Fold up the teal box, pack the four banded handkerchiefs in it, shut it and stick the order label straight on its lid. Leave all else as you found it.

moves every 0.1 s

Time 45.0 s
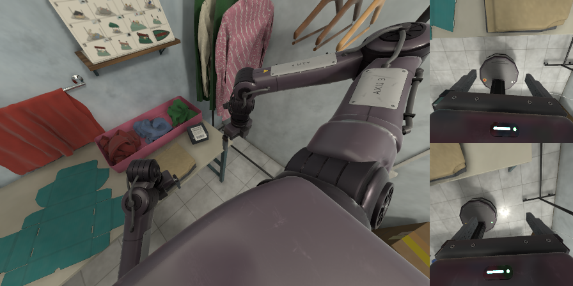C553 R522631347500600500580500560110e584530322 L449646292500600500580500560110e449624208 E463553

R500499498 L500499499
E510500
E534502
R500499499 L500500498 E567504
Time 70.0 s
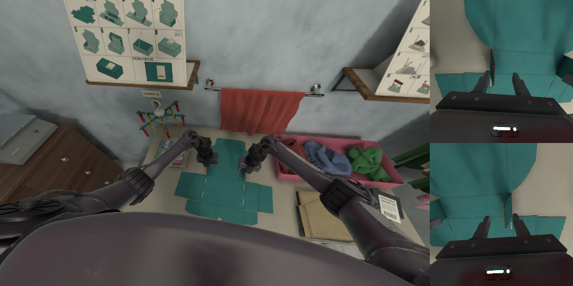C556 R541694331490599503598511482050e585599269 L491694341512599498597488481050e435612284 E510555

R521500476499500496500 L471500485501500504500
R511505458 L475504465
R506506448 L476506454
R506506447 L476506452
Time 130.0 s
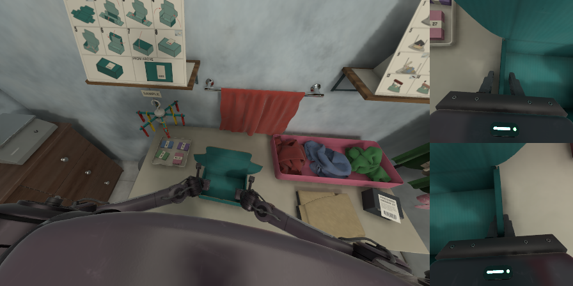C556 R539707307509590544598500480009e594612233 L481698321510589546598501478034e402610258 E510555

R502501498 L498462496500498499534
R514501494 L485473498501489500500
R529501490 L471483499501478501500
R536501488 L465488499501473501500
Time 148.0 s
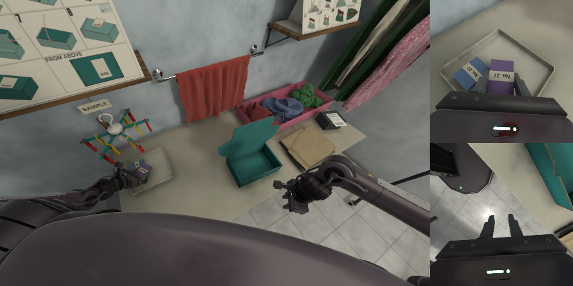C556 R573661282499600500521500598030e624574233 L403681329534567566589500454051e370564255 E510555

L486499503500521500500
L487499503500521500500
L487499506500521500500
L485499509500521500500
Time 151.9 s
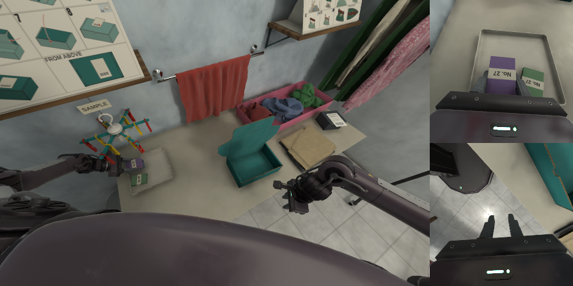C556 R573661282499600500521500598030e624574232 L390682337567567530541500409052e378576267 E510555

L515493467501511500500
L517497464500513500500
L516499465500512500500
L511503475500508499500
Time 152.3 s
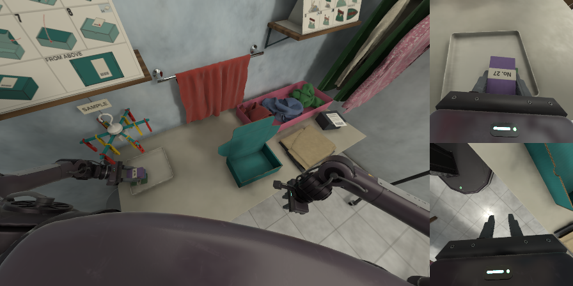C556 R573661282499600500521500598030e624574232 L397681321572567518524500403052e374570264 E510555

L506506487500504499500
L502505494
L501503498500501500517
hold
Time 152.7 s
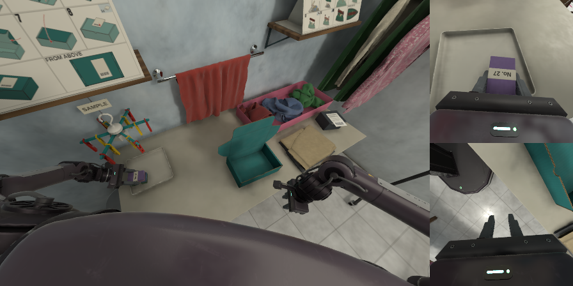C556 R573661282499600500521500598030e624574232 L398683319573566516521500402052e375571264 E510555

L501499500
hold
hold
hold
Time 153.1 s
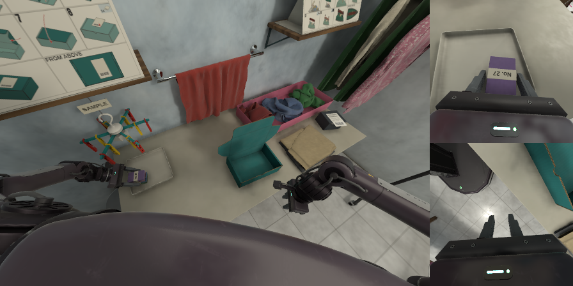C556 R573661282499600500521500598030e624574232 L398683319573567516521500402069e375572264 E510555

L500500499500500502500
L499503498498500509500
L499506498496500515500
L499507498496500518500
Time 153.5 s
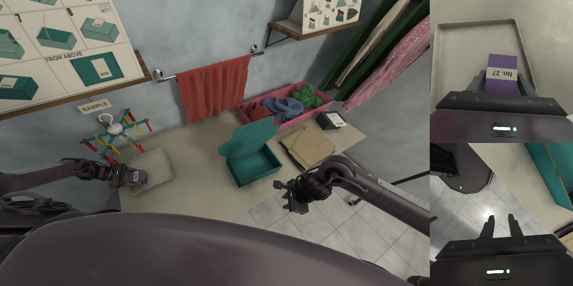C556 R573661282499600500521500598030e624574232 L397685319564575514521500402069e374569264 E510555

L499506499497500518473
L499503499498500512500
hold
L500499499
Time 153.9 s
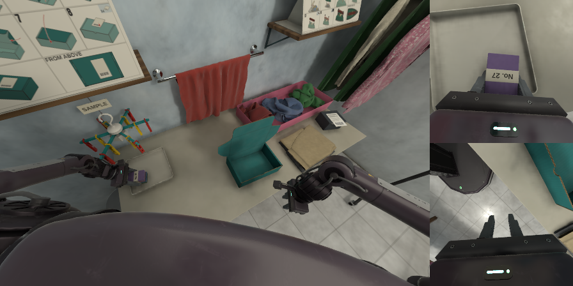C556 R573661282499600500521500598030e624574232 L397687319550586511521500402055e373565264 E510555

hold
hold
hold
hold
L502487496
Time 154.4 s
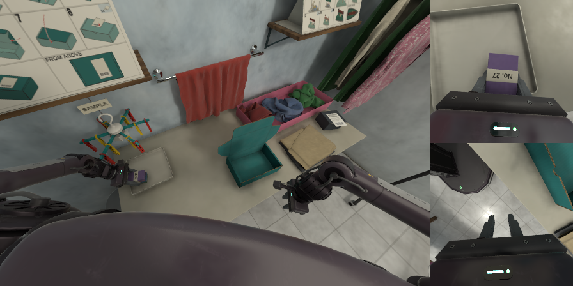C556 R573661282499600500521500598030e624574232 L397686319550586511521500402053e373565264 E510555

L505477491
L513481475500497500500
L523490459500494500500
L531492454500493500500
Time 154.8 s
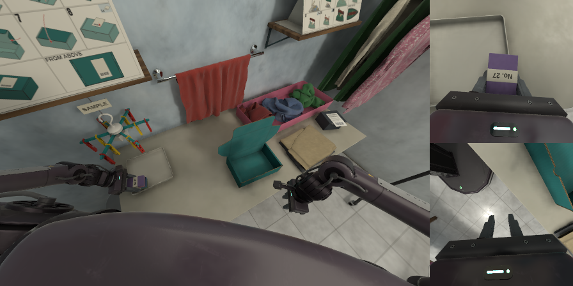C556 R573661282499600500521500598030e624574232 L404680306549586514527500404052e370553259 E510555

L537491460500495499500
L545489473500499499500
L551487486500503500500
L553486496500504500500
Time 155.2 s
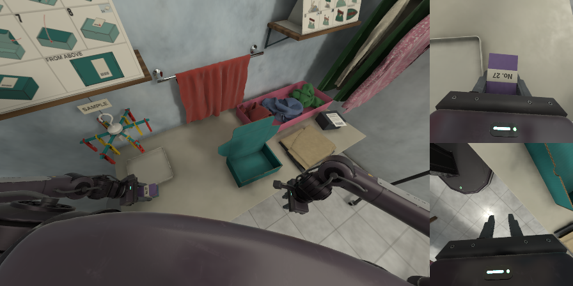C556 R573661282499600500521500598030e624574233 L424675297549586514527500404051e369547258 E510555

L554485503500505500500
L552486511500506500500
L551487517500507499500
L550487521500508499500
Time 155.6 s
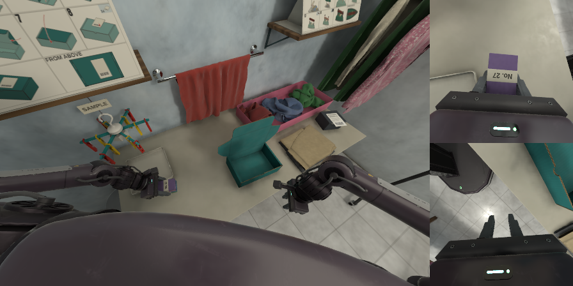C556 R572661282499600500521500598030e624574233 L446669302551585509518500402051e370554260 E510555

L549488523500508500500
L548488524500507500500
L548488524500507500500
L549488524500507500500
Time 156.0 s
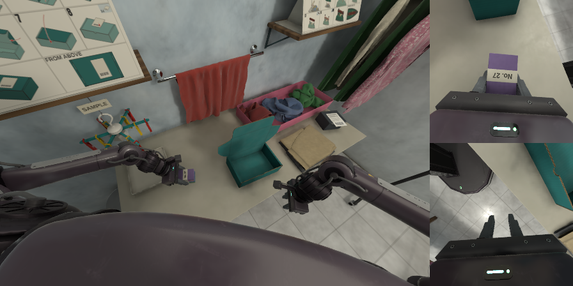C556 R572661282499600500521500598030e624574232 L468664313552586504507500400051e376571268 E510555

L547489523500507500500
L535491517500505500500
L521494510500503500500
L509497503
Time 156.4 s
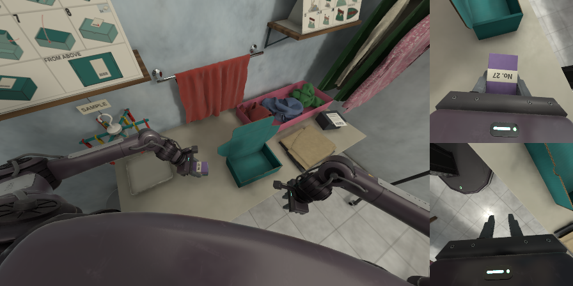C556 R572661281499600500521500598030e624574232 L481661319552586500500500400051e385582278 E510555

hold
L500499499
hold
hold
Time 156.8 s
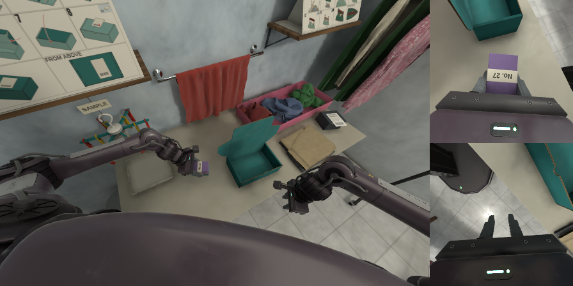C556 R572661282499600500521500598030e624574232 L481661320552586500500500400051e386583279 E510555

hold
B500498501
B500497502
B501496502
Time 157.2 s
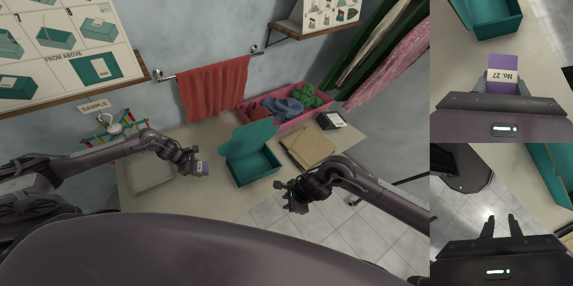C556 R572661282499600500521500598030e624574232 L481661320552586500500500400051e386583279 E510555

B501495502
B501493503
B501493504
B501492504
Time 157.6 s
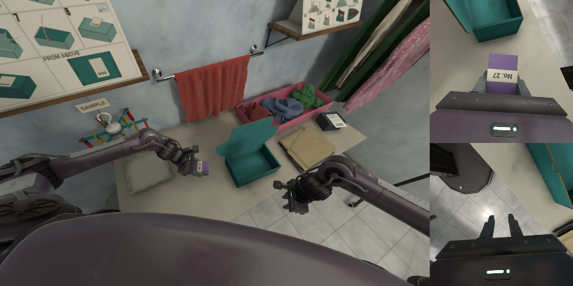C556 R572661282499600500521500598030e624574232 L481661320552586500500500400051e386583279 E510555

B501492504
B501491505
B502490505
B502490505
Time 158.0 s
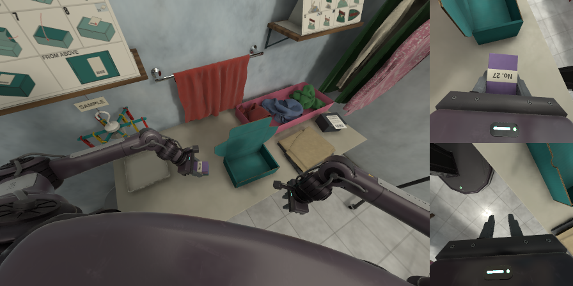C556 R572661282499600500521500598030e624574232 L481661320552586500500500400051e386583279 E510555

B501490505
B501490505
B502489505
B502490505
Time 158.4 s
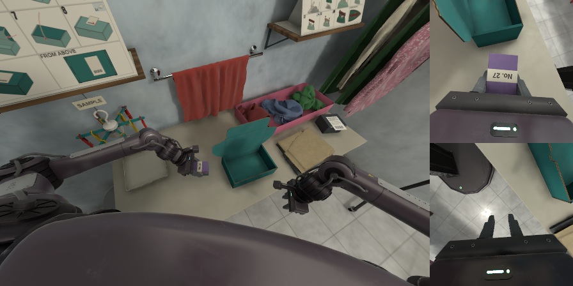C556 R572661282499600500521500598030e623574232 L481661320552586500500500400051e385583279 E510555

B501490505
B501491505
B501491505
B501492504
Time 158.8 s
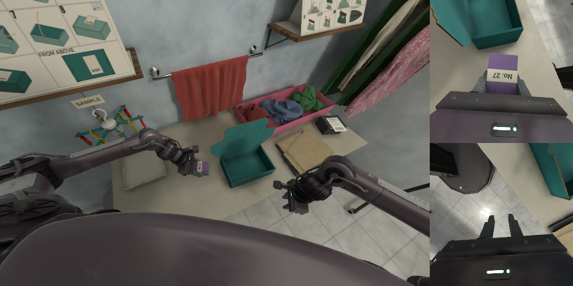C556 R572661282499600500521500598030e624574232 L481661320552586500500500400051e386583279 E510555

B501492503
B501493503
B501494503
B501496503
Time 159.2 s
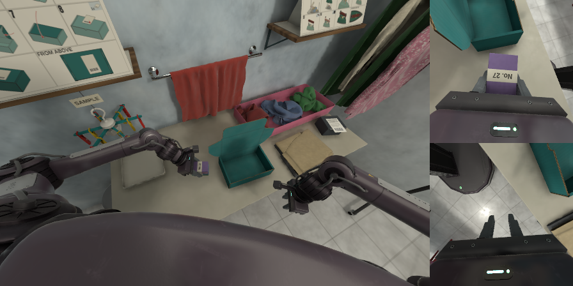C556 R572661282499600500521500598030e623574232 L481661320552586500500500400051e385583279 E510555

B501497502
B500498501
B500498500
hold
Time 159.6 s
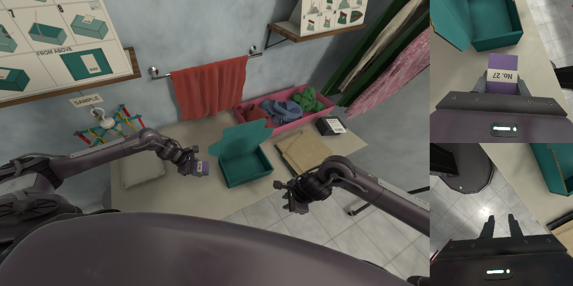C556 R572661282499600500521500598030e624574232 L481661320552586500500500400051e386583279 E510555

B500499501
B500498501
B501497502
B501495502
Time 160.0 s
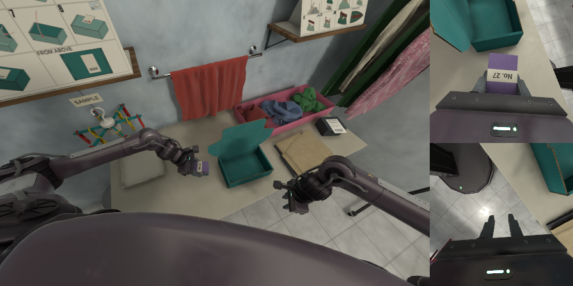C556 R572661282499600500521500598030e624574232 L481661320552586500500500400051e386583279 E510555

B501494503
B501493503
B501493504
B501492504
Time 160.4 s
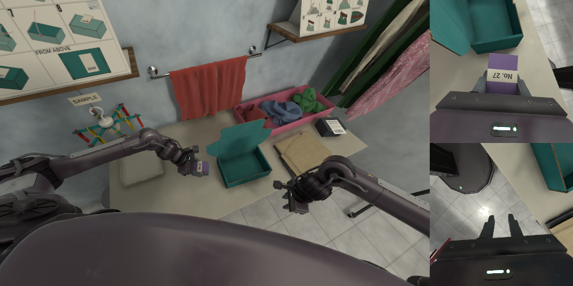C556 R572661282499600500521500598030e623574232 L481661320552586500500500400051e385583279 E510555

B501492504
B501491505
B501490505
B502489505
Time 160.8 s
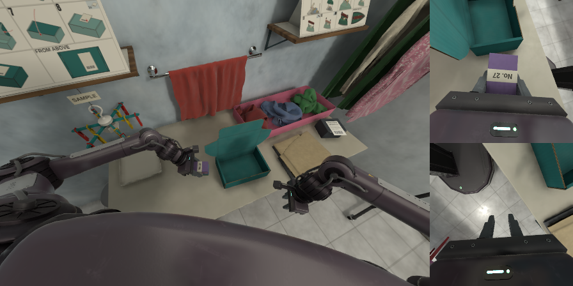C556 R572661282499600500521500598030e624574232 L481661320552586500500500400051e386583279 E510555

B502490505
B502490505
B501490505
B501490505
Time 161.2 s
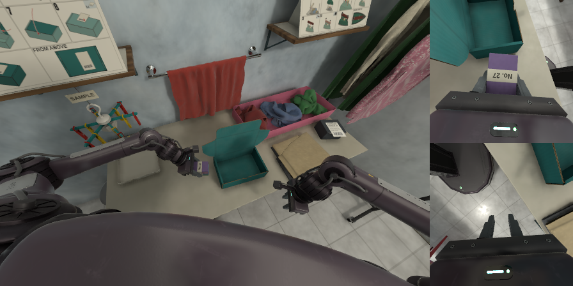C556 R572661281499600500521500598030e623574232 L481661319552586500500500400051e385583279 E510555

B501490505
B502490505
B502491505
B501492504
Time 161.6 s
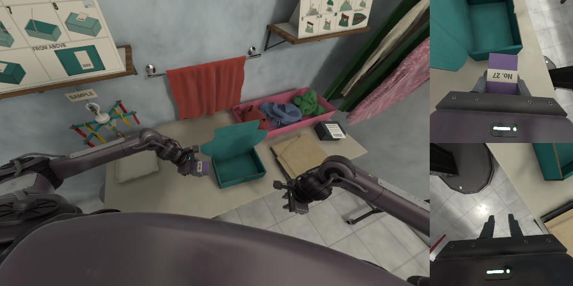C556 R572661282499600500521500598030e623574232 L481661320552586500500500400051e385583279 E510555

B501493503
R499499499 B501494503
B501495503
B500496502
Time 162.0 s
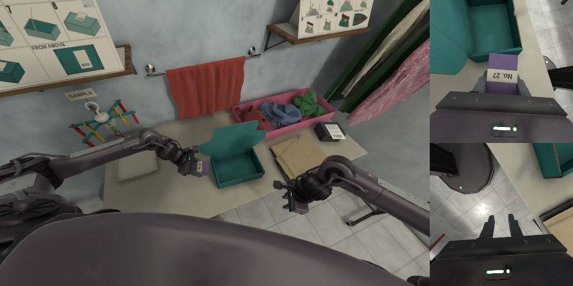C556 R572661282499600500521500598030e624574232 L481661320552586500500500400051e386583279 E510555

B500496501
B500497501
hold
hold
